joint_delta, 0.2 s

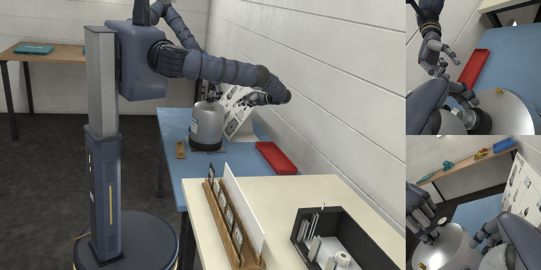R joints 84 24 -118 48 -3 76 138, 553 -82 992, -73 46 -50, 54 84 0, 16, tips 15 25 124, 16 68 126, 6 44 74, -10 40 66, -21 39 60. L joints 118 28 -136 119 66 -19 47, 455 38 992, 0 1 -100, -52 85 1, 49, tips 15 -15 124, 24 -79 126, 6 -79 125, -10 -40 66, -22 -39 60. Torso joints 750. Base. Camera -510 -1206 1502, 55 72 -42, 82 -56 10

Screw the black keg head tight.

R500502500501500501499499t500500500i500499500m500500500r500500500l500500499 L454530562521411401616500t500500500i500500500m500500500l500500500 B500500500
